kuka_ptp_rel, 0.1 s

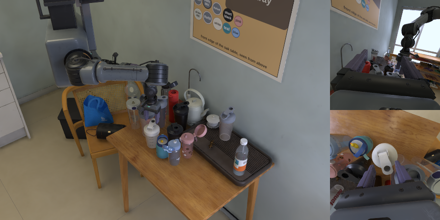R joints 94 23 -126 114 -56 -10 125, 367 -116 192, 0 1 -100, -79 62 0, 56. L joints -14 70 -59 131 40 25 -150, 314 148 354, 69 -70 17, -71 -70 0, 94. Torso joints 540. Base. Camera 154 -1565 1410, 15 77 -62, 98 -21 -2

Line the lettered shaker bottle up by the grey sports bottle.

R: PTP_REL {A1 0.89, A2 1.18, A3 0.38, A4 -0.36, A5 -0.46, A6 1.15, A7 -0.37}
